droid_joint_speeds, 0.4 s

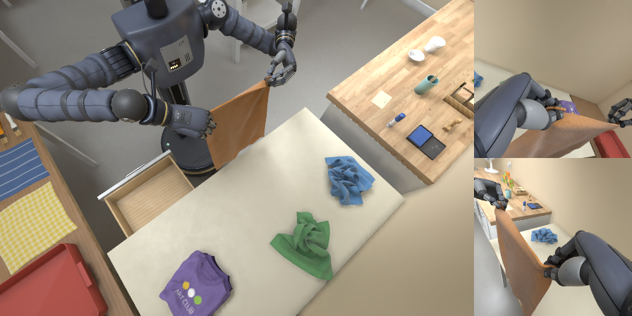R joints 136 53 -113 100 135 -50 11, 507 -123 1267, -11 44 -89, 81 57 18, 0, tips 15 40 126, 22 53 127, 3 49 125, -13 47 122, -28 49 109. L joints 47 41 -9 123 74 -68 86, 507 128 1265, 9 -96 -26, -100 -9 0, 0, tips 18 -40 125, 22 -52 126, 3 -46 124, -13 -47 121, -27 -49 109. Torso joints 702. Base. Camera 831 -289 1839, -29 26 -92, 63 77 2

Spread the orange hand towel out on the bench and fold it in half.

[0.00, 0.00, 0.00, 0.00, 0.00, 0.00, 0.00, 1.00, 0.000, 0.000, 0.000, 0.000, 0.000, 0.000, 0.000, 0.000, 0.000, 0.000, 0.000, 0.000, 0.000, 0.000, 0.000, 0.00, 0.00, 0.00, 0.00, 0.00, 0.00, 0.00, 1.00, 0.000, 0.000, 0.000, 0.000, 0.000, 0.000, 0.000, 0.000, 0.000, 0.000, 0.000, 0.000, 0.000, 0.000, 0.000, 0.000, 0.000, 0.000, 0.000]
